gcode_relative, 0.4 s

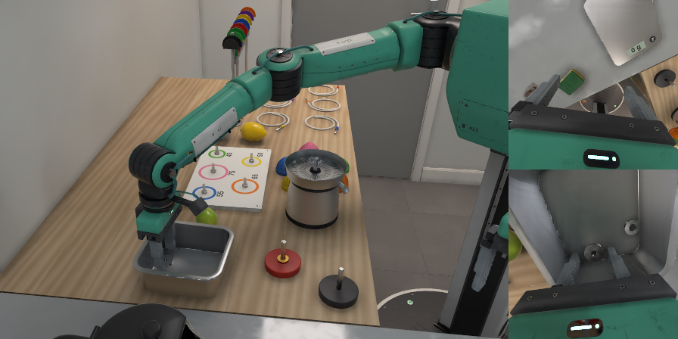R 800 -377 928, 0 0 -100, 84 54 0, 49. L 640 221 1129, 0 0 -100, 0 -100 0, 110. Camera 1179 288 1579, -59 -62 -52, -73 68 1

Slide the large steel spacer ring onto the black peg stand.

T1 G91 G1 X-0.1 Y-0.1 Z-10.7
